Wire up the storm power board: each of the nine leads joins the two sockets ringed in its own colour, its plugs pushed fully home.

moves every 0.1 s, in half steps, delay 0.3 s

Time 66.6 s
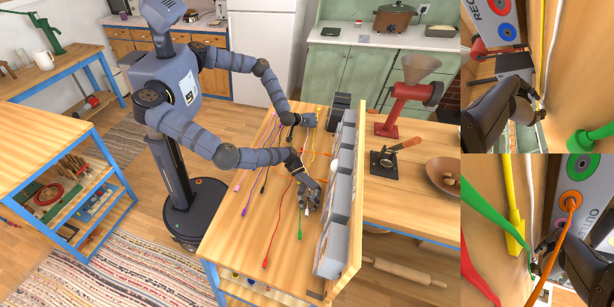C545 R565706375478557421596497471011t513529624i515566626m506543574r490540566l479539559e489642386 L595705506525558578404503528012t516472624i515434625m506457574r490459566l479461559e531637540

hold
Rt503503500i501494499 Lt502496500i500503500
R500500498t502505500i501493500 L500500500t501495500i500504500
Rt502505500
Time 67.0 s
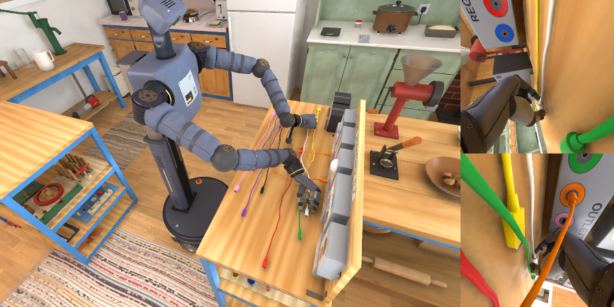C545 R564706373478557421596497471011t513529624i515566626m506543574r490540566l479539559e488642385 L595706506525557578404503528012t514472624i515434625m506457574r490459566l479461559e531637539

Rt501505500i500495500 Lt501495500i500504500
Rt501505500i501493500 Lt501495500i500504500
Rt501505500i501493500 Lt501495500i500504500
Rt502504499i501495498 Lt501495500i500505500
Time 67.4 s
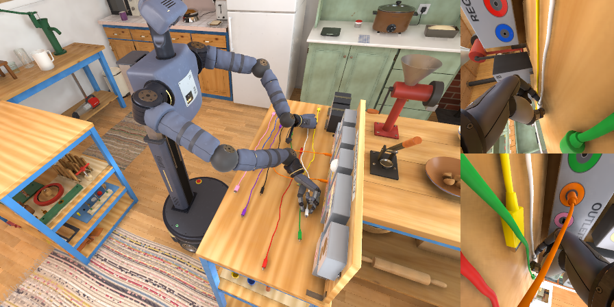C545 R564706373478557421596497471004t514533625i516561626m506543574r490540566l479539559e488641385 L595706506525557578404503528006t514468624i515438625m506457574r490459566l479461559e531637539

Rt502510496i502489495m500500498r500500498l500500499 Lt502496499i501504499
Rt502516494i503483493m500500497r500500497l500500497 Lt502490496i502510496m500500498r500500498l500500498
Rt502518493i503483493m500500497r500500497 Lt503485494i503514494m500500497r500500497
Ri503483493m500500497r500500497l501500498 Lt501491497i501508497m500500497l501500497
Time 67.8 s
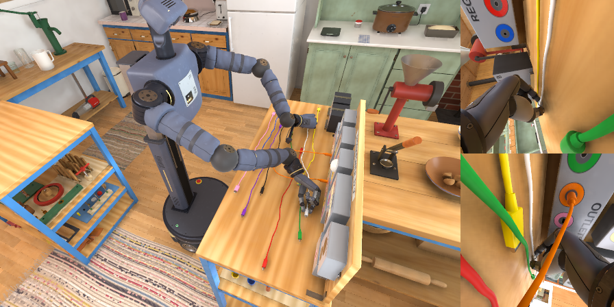C545 R564706373478557421596496471001t514534625i516558626m506543574r490540566l479539559e488641385 L595706506525558578404503528002t514465625i515440626m506457574r490459566l479461559e531637539

Rm500500497r500500497l501501498 Lt501493498m500500497r500500497
R500498500i503482493m500500497r500500497l501501498 L500496500t501494498i501507498m500500497r500500497l501500498
R498474500 L500470500m500500497r500500497l500500498
R495446503500498500500t503514496i503485495m500500497r500500497l500500498 L497440497500504500500t501493498m500500497r500500497l500500498
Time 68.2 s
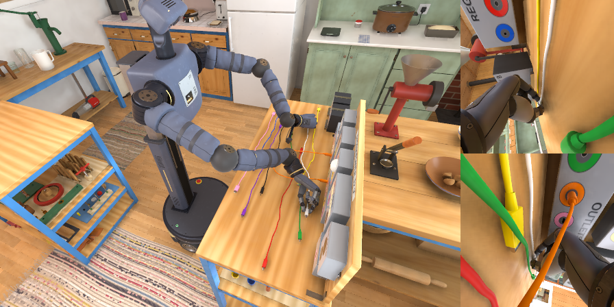C545 R564706373478557421596496471000t514536624i516558626m506543570r490540562l479540556e488641384 L595706506525557578404503528000t514464624i516441625m506457571r490460563l479461557e531637539

R483426514500490500500t502509498i502490497m500500497l500500498 L487418487500514500500m500500497l500500498
R467418528500482500500t501507498i501492497m500500497r500501498l500500498e479448445 L476410475502526500500e507442539
R459418536500476500500t501509498i501491497m500501498l500501499e475446444 L472414467502532500500t501492498m500500497r499499498l500499499e503442540
R458426541500472502500t501511496i501489496m500501498r499501499l500501499e472452449 L471428466500536500500t501490497i501509497m500499498l500499499e500450535
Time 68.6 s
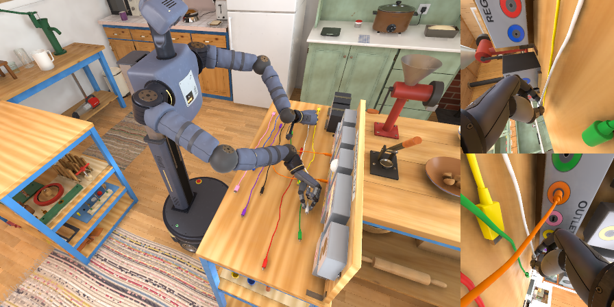C545 R563699374479557421596497472000t514535624i516558626m507544566r490540559l479540553e487639381 L595698506527558577405503531001t514465624i516441625m507456567r490460559l479461554e531634542

R466440541500468502500t502513496i502488496r499501499 L476444467500536500500t501489496i501511496m500499498l500499499
R478452540500466502500t502514495i502486495 L478458468502536501500t501493498i501507498r500499499l500499499
R486464538499466502500t502516495i503484494r500501499 L480470468502536501500
R490472537498466500500t502514496i503486495r500501499 L482476467500536500500r500498499l500499499
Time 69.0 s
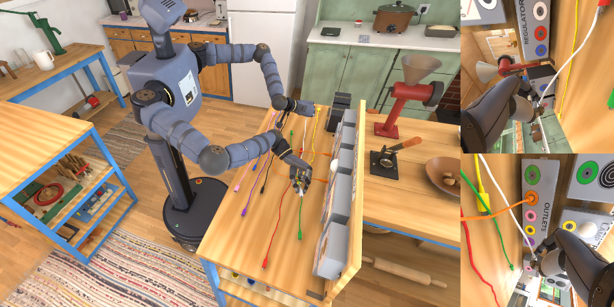C545 R556682381495557418600497491001t514535624i516558626m507545564r490541557l479541552e482628370 L590680498546557568416503553001t514464624i516441625m507456564r490459558l479460552e532622550

R492478535500466500500t501512496i502488496 L482480467500536500500
R496482534500466502500t501507498i501492498r500501499 L482484467500536500500
R497484533500466502500i500492497r500501500e484476483 L485486469500536500500
R499486533500466500500i501491497 L485486469500538502500
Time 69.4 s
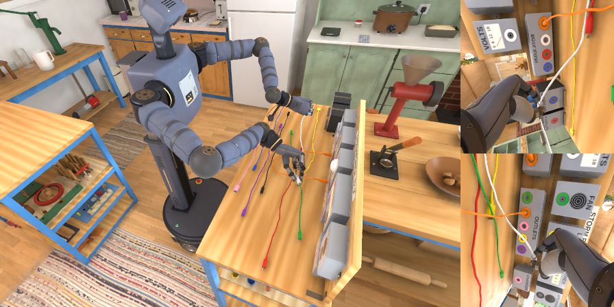C545 R554674390516557419598497517001t514535624i517558626m507545563r490542556l478541551e477623363 L586674491562557554433502574001t514464624i516441625m507455563r490458556l478458551e531617557

R499486531500466500500 L486486468500538502500e493480522
R499486531500466502500 L486486468500536500500e490480521
R499484531500466502500 L485486469500536500500
R501486531500466500500 L485486469500536500500
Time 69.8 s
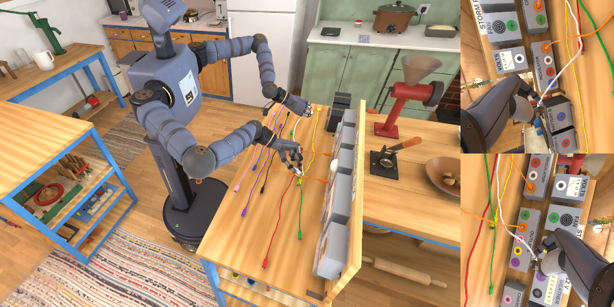C545 R554671397535556425591498542001t514535624i516558626m507545563r490543556l478542551e473618360 L583671483574557535456502590001t514464624i516441625m507455563r490457556l478458551e529614562

R501486531500466500500 L487486470500536500500
R501488531500466502500 L489486470500538502500
R501490531500466502500 L489488470500538502500
R500492529500466500500 L488492468500536500500
